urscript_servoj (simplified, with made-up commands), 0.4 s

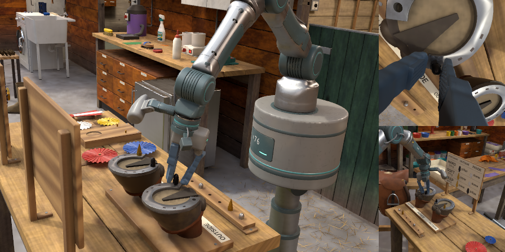R joints -30 50 80 -13 47 164, 632 297 140, 14 -11 -98, 80 -58 18, 22. Torso joints 341. Base. Camera 1004 1180 622, -40 -85 -34, -91 40 5
servoj([-0.5197, 0.8733, 1.3944, -0.2270, 0.8161, 2.8685])
rq_move(192)
set_torso([0.341])
set_base([0.000, 0.000, 0.0000])

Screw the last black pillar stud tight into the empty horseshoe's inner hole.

servoj([-0.5112, 0.8665, 1.4053, -0.1996, 0.7903, 2.6753])
